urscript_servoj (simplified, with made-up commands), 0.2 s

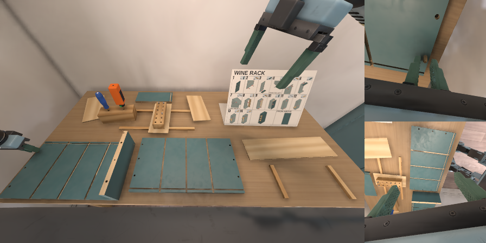R joints 126 39 -64 95 112 -115 -44, 462 -189 423, -6 17 -98, -94 -35 0, 108. L joints 70 77 -59 60 92 -65 -21, 447 698 45, 18 0 -98, 0 100 0, 20. Torso joints 421. Base. Head 0 50. Camera 184 0 564, 64 0 -77, 0 -100 0
right: servoj([2.2076, 0.6733, -1.1172, 1.6557, 1.9538, -1.9988, -0.7728])
right: rq_move(4)
left: servoj([1.2258, 1.3441, -1.0243, 1.0456, 1.6080, -1.1300, -0.3663])
left: rq_move(209)
set_torso([0.421])
set_base([0.000, 0.000, 0.0000])
set_head([0.0008, 0.8726])

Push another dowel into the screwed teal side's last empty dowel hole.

left: servoj([1.2443, 1.3660, -1.0103, 1.0740, 1.6001, -1.1647, -0.3528])
